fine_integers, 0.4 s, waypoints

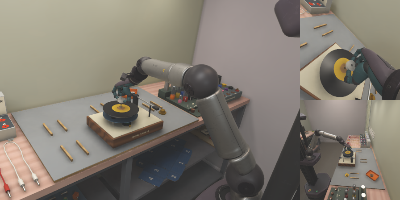R 672 57 172, 0 0 -100, 98 17 0, 19, tips 17 24 106, 17 71 107, 6 45 63, -10 42 56, -22 42 51. Base. Camera -115 644 637, 65 -64 -41, -66 -74 11
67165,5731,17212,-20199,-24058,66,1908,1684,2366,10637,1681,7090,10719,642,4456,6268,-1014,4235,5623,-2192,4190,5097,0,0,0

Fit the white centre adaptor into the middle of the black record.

67193,5791,15731,-20201,-24059,65,394,1754,3271,10359,1785,6245,10446,642,4459,6259,-1060,4185,5676,-2129,4107,5157,4,0,0
